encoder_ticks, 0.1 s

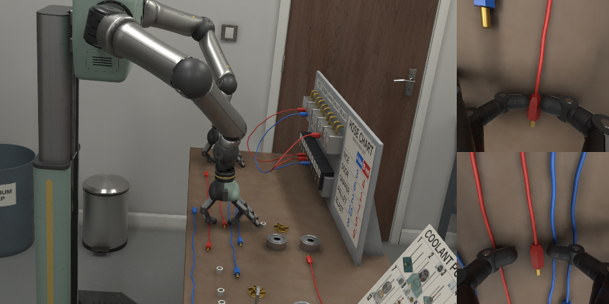R joints 79 48 -122 102 -50 -18 139, 440 -285 3, 5 -1 -100, 100 2 5, 31, tips 0 -26 129, 23 102 129, 0 23 131, -23 103 129. L joints 76 41 -118 102 -54 -21 149, 442 223 0, 6 1 -100, -100 -1 -6, 8, tips 0 16 127, 23 -93 137, 0 -10 129, -23 -91 138. Torso joints 888. Base. Camera 314 -1883 818, 7 94 -34, 99 -4 9
2946,2596,661,3209,1477,1848,3631,31,0,-26,129,23,102,129,0,23,131,-23,103,129,2913,2509,703,3207,1438,1809,3739,8,0,16,127,23,-93,137,0,-10,129,-23,-91,138,888,0,0,2048

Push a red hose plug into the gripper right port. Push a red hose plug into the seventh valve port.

2964,2606,670,3231,1447,1852,3645,34,0,-25,130,23,103,129,0,26,133,-23,103,128,2910,2505,703,3197,1432,1824,3737,0,0,-1,115,23,-89,140,0,12,118,-23,-85,141,888,0,0,2048
